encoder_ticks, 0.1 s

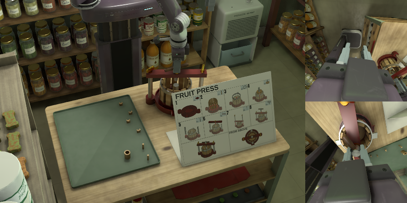R joints -39 44 27 71 0 38 -32, 421 104 1082, -1 0 -100, 95 -33 0, 26. L joints 82 2 41 127 2 11 -2, 92 408 1132, 0 -1 -100, 99 -14 1, 38. Torso joints 939. Base. Camera 1646 -447 2173, -68 25 -69, 34 94 1
1606,2543,2358,2858,2050,2485,1680,26,2983,2068,2509,3491,2070,2178,2026,38,939,0,0,2048

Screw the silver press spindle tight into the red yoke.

1608,2543,2358,2857,2055,2481,1834,21,2982,2068,2509,3492,2069,2178,2028,38,939,0,0,2048
